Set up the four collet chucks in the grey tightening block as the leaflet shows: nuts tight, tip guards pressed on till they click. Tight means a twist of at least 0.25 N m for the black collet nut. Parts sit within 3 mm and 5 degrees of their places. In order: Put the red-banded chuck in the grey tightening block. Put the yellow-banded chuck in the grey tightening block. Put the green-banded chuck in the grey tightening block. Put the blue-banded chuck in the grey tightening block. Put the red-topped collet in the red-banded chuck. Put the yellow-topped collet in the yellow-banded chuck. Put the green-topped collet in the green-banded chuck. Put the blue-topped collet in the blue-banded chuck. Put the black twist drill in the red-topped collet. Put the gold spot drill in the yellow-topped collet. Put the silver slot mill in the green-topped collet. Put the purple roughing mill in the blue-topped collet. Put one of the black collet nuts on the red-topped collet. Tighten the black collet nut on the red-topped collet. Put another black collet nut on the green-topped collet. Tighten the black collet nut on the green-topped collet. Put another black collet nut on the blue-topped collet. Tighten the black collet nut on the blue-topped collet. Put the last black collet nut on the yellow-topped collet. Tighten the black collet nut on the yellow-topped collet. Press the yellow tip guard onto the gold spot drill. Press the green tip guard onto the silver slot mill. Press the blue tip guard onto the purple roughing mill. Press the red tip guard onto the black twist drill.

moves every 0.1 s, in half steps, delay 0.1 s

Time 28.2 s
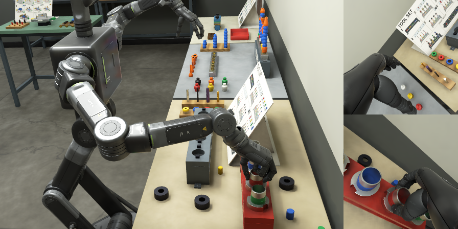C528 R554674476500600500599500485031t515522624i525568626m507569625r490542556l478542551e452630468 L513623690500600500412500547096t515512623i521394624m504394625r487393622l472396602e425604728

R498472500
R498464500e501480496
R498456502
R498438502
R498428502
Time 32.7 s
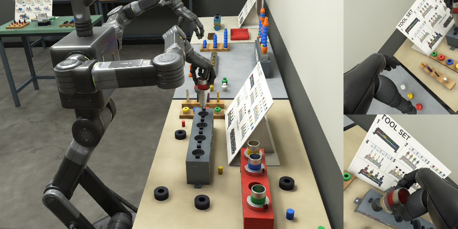C528 R523648601500600500599500486031t516522624i525567626m507569626r490543556l478542551e491604525 L513624691500600499412500547096t515512623i521394624m504394625r487393622l472396602e425604728

hold
hold
Rt503538485i496478492
hold
hold
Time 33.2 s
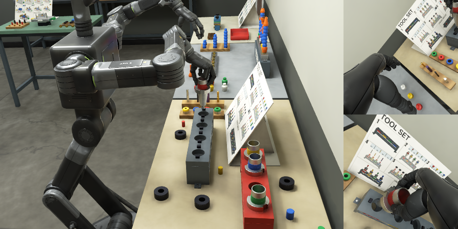C528 R523648601500600500599500486031t516522624i524567626m507569626r490543556l478542551e491604525 L513624691500600499412500547096t515512623i521394624m504394625r487393622l472396602e425604728

R496514501494502499500
R496540503490504499500
R496570503486506500500e504528534
R498580502486506500500e503532536 Le498500500
R498576502e501532526
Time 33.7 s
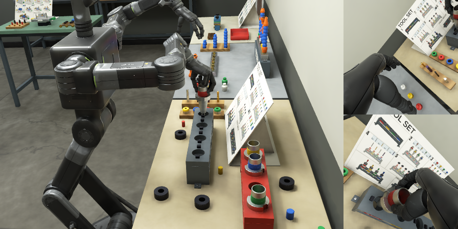C528 R523661601499600491598499482031t516522624i524567626m507569626r490543556l478542551e492610530 L513624691500600499412500547096t515512623i521394624m504394625r487393622l472396602e425605728

R496552501496502501500e500524518 Le496486501
R496528497e499520508
Re501502506
R498492498 Le496502501
hold
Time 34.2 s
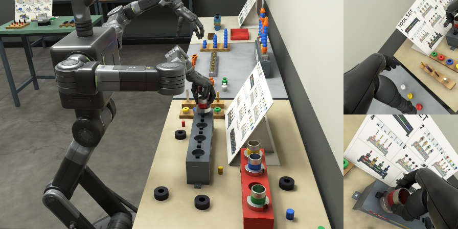C528 R523670601499599489598499481031t516522624i524567626m507569626r490543556l478542551e492614531 L513624691500600499412500547096t515512623i521394624m504394625r487393622l472396602e425605728

hold
hold
hold
R498492498
R498496498502500498500
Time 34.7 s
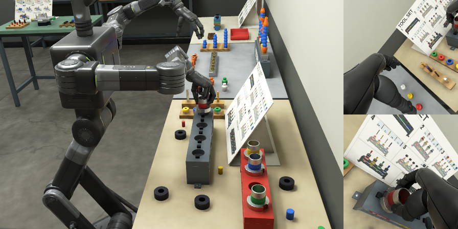C528 R523670601499599490598499481031t516522624i524567626m507569626r490543556l478542551e492613531 L513624691500600499412500547096t515512623i521394624m504394625r487393622l472396602e425604728

R498502498
R498506498
R498506498
R498506498e498524502
R498506498e497532504
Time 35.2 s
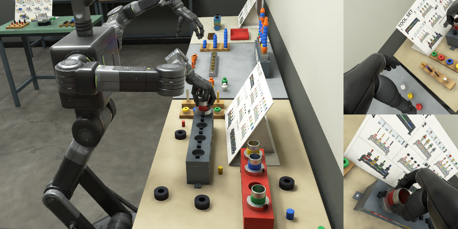C528 R523673602500600490598498482031t516522624i524567626m507569626r490543556l478542551e492616531 L513624691500600499412500547096t515512623i521394624m504394625r487393622l472396602e425604728

R498504498e497530504
Re498512502
R496494499
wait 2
R498500498t501520495i498489497m500490497
Rt501500500i500499500m500499500
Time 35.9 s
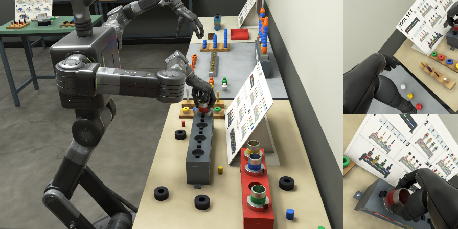C528 R523674601500600490598498481031t515522624i524567626m507569626r490543556l478542551e491621531 L513624691500600499412500547096t515512623i521394624m504394625r487393622l472396602e425604728

Rt500499500i500501500m500501500
Rt500499500i500502500m500502500
Rt500499500i500502500m500502500
Rt500498500i500502500m500502500
Rt500494499i500508499m500507499r500499502l500499503
Rt500491499i500512499m500512499r500498506
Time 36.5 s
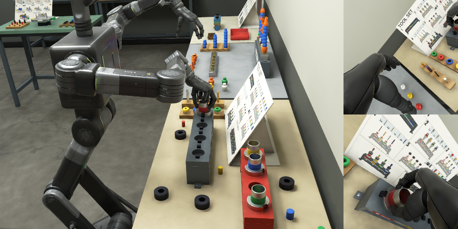C528 R523674602500600490598498481041t515517624i524573626m507574626r490542557l478541551e491621531 L513623691500600499412500547096t515512623i521394624m504394625r487393622l472396602e425604728

Rt500488500i500515500m500515500r500499505l501498506
Rt500490500i499512500m500511500
Rr500500502l500500503
Ri500502500r500500502l500500502
Rr500500502
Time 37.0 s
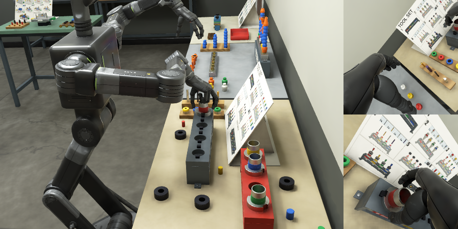C528 R523674602500600490598498481070t515504624i524589625m507590625r490541564l478539558e491621531 L513623691500600499412500547096t515512623i521394624m504394625r487393622l472396602e425604728

Rr500500502
Rl501500501
R498496498
R498494498r500499501
R498490498
R500478498r500499501
R499458496
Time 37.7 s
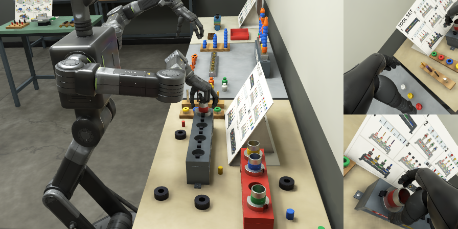C528 R523673602500600490598498481071t515504624i524589626m507590625r490540566l479539559e491620531 L513623691500600499412500547096t515512623i521394624m504394625r487393622l472396602e425604728

R501436492e504462499
R504416485e503452492
R513418464e500454470
R526440436502498502500e496468440 Le500502500
R536470408504498501500e489484417
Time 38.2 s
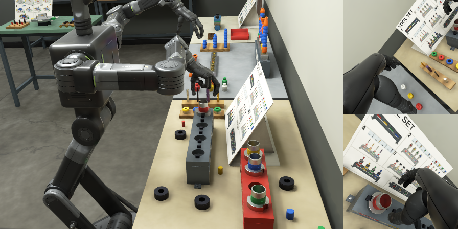C528 R525656595500600490598498482071t515504624i524589626m507590625r490540566l479539559e491610524 L513623691500600499412501547096t515512623i521394624m504394625r487393622l472396602e424603728

R542488394e481496404 Le504504499
R546494389504498499500e473502403
R546498389504498499500e467504405
R546502389e464502410
R544500391504498499500e461502418
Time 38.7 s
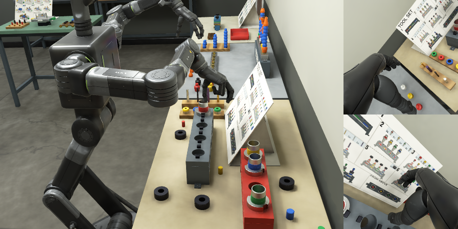C528 R537655569500600494599499483071t515504624i524589626m507590625r490540566l479539559e485610500 L513624691500600499412500547096t515512623i521394624m504394625r487393622l472396602e424603728

R546498389e460506427
R546498389504500499500e459502433
R546502387504500499500
R546498387504498499500
R546498387504498499500
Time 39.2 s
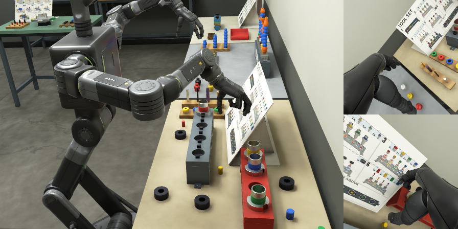C528 R548655542500600497599500485071t515504624i524589626m507590625r490540566l479539559e474611484 L513623691500600499412500547096t515512623i521394624m504394625r487393622l472396602e424603728

R544500389
R541504396504500499500
R538512404e477506477
R529524428502498500500e484506484
R517536457
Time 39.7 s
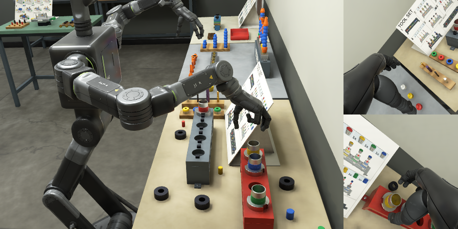C528 R558657518499600500599501486071t515504624i524589626m507590625r490540566l479539559e468613477 L513623691500600499412500547096t515512623i521394624m504394625r487393622l472396602e424603728

R506538481
R501520494
hold
hold
hold
hold
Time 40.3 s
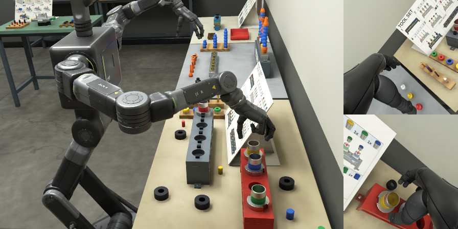C528 R559663516499600500599501486071t515504624i524589626m507590625r490540566l479539559e467615477 L513623691500600499412500547096t515512623i521394624m504394625r487393622l472396602e424604728

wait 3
R500524500t500507500i500495500m499495500
R500548500
R500562498t500506500i500496500m500495500
R499554496t500505500i500495500m500495500
R499536496t500505500i500495500m500495500
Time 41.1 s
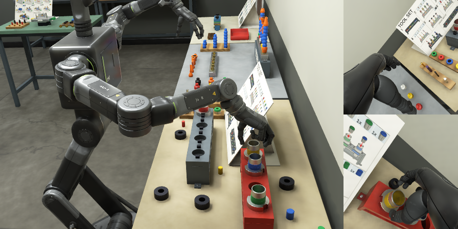C528 R560671516499600500599501486058t515511624i524584626m506584625r490540566l479539559e468620478 L513623691500600499412500547096t515512623i521394624m504394625r487393622l472396602e424604728

R498514498t500504500i500495500m500495500
Rt500504500i500495500m500495500
R498500498t500504500i500495500m500495500
Ri500495500m500495500
Rt499503500i500494500m500495500
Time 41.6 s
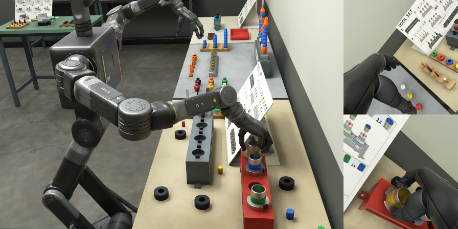C528 R559675516499600500599500486043t516517624i524576626m506576625r490540566l479539559e467621478 L513623691500600499412500547096t515512623i521394624m504394625r487393622l472396602e424604728

Rt499503500i500494500m500495500
Rt500504500i500494500m500495500
R498500498t500500501i500499500m500498500
Rt501513498i499493498m500494498r500500499l500500499
Rt503528492i498486496m500487495r500500497l500500497
R498502498t504539485i497480493m499482492
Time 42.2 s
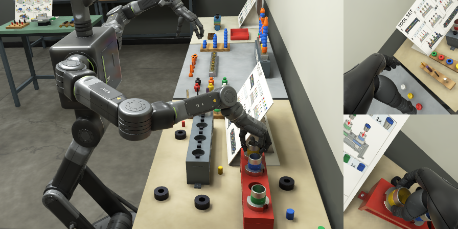C528 R559675516500600500599500486033t515522624i524569625m506570625r490540564l479539557e468621478 L513623691500600499412500547096t515512623i521394624m504394625r487393622l472396602e424604728

Rt504537486i497481494r500500497l501500497
Rt504537486i497479494m499480493r500500497
Rl501501498
R499504496t505537485r500500497l500500498
hold
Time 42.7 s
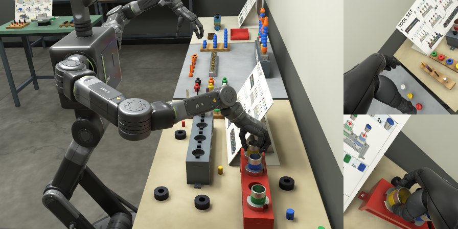C528 R560675516500600500599500486031t514522624i524568625m505569625r490540560l479540554e467621478 L513623691500600499412500547096t515512623i521394624m504394625r487393622l472396602e424604728

Rt505538485r500501497l500500498
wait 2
R497500496r500501499l500501499
R497496496
R497494496
R497490496r500501499l500501499
R497488496
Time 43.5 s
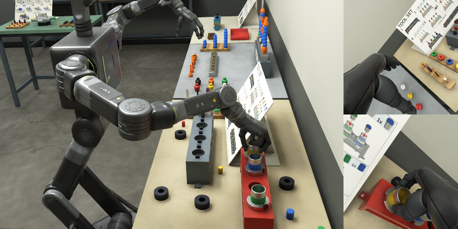C528 R560675516500600499599500486031t514523624i524568626m505569625r490542557l478541551e467621478 L513624691500600499412500547096t515512623i521394624m504394625r487393622l472396602e424604728

R498484498
R500480498
R500474500
R498464500e500482498
R496454501e502476498
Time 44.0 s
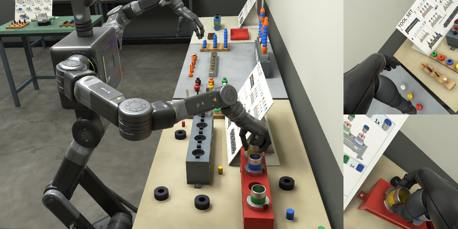C528 R560673515499600500599501486031t515523624i524568626m505569626r490542556l478542551e467620477 L513623690500600499412500547096t515512623i521394624m504394625r487393622l472396602e424604728

R496436501e502472498
R498426500e504472499
R500414500e502468500
R498412500e502464500
R496412503e506462503
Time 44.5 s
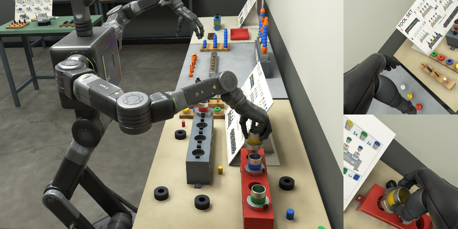C528 R560656515500600500599500486031t515523624i524568626m505569626r490542556l478542551e468613477 L513623691500600499412500547096t515512623i521394624m504394625r487393622l472396602e424603728

R493420505502502500500e502466502
R486438516502504500500e504474503 Le504498499
R478454529500506500500e505478505
R466480547498508500500e507488507
R456486562500510500500e510490511
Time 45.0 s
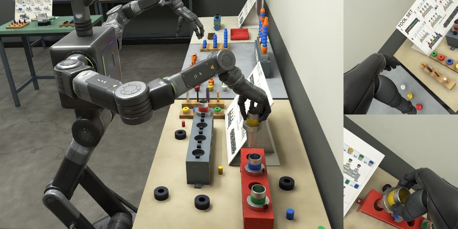C528 R557645520499600500599501483031t515523624i524568626m505569626r490542556l478542551e469607478 L513624691500600500412500547096t515512623i521394624m504394625r487393622l472396602e424604728

R447492576500512500500e512494513
R441492587500514500500e519494522
R436494593500516500500e526496531
R432494598500516500500e534492540
R431494600500516502500e539492549
